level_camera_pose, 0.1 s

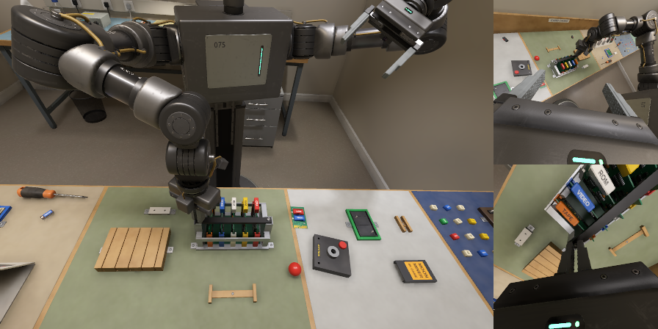R -87 515 317, 0 100 0, 89 0 -46, 8. L 278 167 526, -66 58 -47, -72 -33 61, 110. Base. Camera 639, 5 71 70, 100 -7 0
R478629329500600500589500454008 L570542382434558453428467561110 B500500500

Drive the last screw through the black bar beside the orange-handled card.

R478630329500600500589500454000
